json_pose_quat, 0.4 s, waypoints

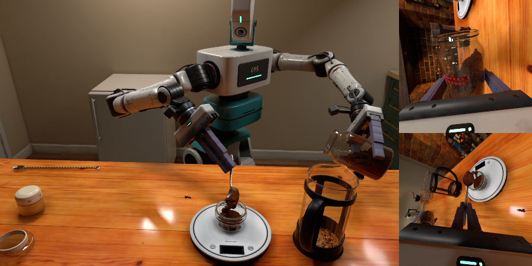R 459 -488 118, 78 12 -61, -54 -34 -77, 10. L 703 -195 113, 48 -76 -44, -37 28 -88, 96. Camera 900 -990 524, -67 61 -42, 67 74 0
{"right": {"position": [0.459, -0.488, 0.118], "rotation": [0.297, -0.750, 0.492, -0.328], "gripper": 0.010}, "left": {"position": [0.703, -0.195, 0.113], "rotation": [0.103, -0.304, 0.793, -0.518], "gripper": 0.096}}

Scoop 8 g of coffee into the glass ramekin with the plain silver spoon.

{"right": {"position": [0.458, -0.492, 0.121], "rotation": [0.412, -0.673, 0.523, -0.323], "gripper": 0.000}, "left": {"position": [0.703, -0.195, 0.114], "gripper": 0.085}}
